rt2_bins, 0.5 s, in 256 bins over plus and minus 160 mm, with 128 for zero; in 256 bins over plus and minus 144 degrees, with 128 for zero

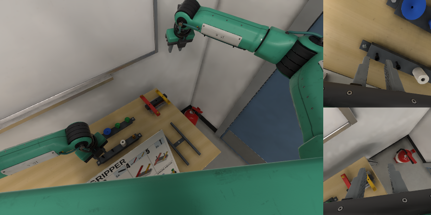R 755 -136 325, 42 7 -90, 17 -99 0, 40. L 361 250 71, -1 -1 -100, 73 -68 0, 28. Base. Camera 128 -7 742, 57 -6 -82, -10 -99 0

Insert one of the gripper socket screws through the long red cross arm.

0 128 128 128 128 128 128 163 128 127 114 128 128 128 190 128 128 128
